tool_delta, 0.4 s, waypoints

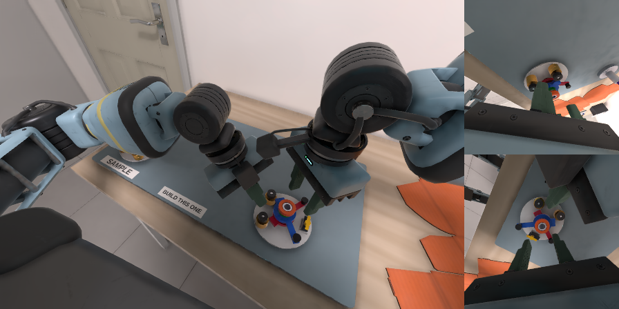R 129 302 178, 0 100 0, -29 0 96, 43. L 56 342 194, 47 86 -19, 82 -34 47, 0. Base. Head 22 47. Camera 413, 0 73 68, 100 0 0

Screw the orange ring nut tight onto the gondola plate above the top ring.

R521506515500500494500 L511489514489479439501 B500500500 E499500
